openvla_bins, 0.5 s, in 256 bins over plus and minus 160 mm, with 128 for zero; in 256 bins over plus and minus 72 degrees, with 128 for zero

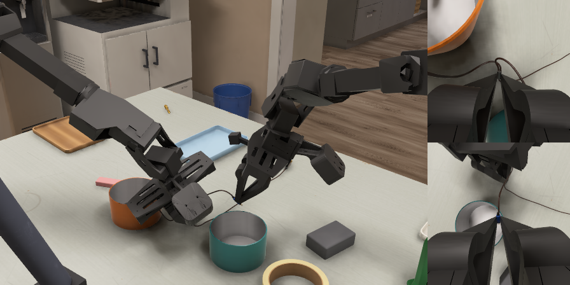R 46 87 763, -36 80 49, 29 -40 87, 5. L -40 134 829, 30 70 65, 79 -56 24, 5. Camera 512, 0 -89 -45

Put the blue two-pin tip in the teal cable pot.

121 143 106 121 141 133 11 128 128 128 128 128 128 11
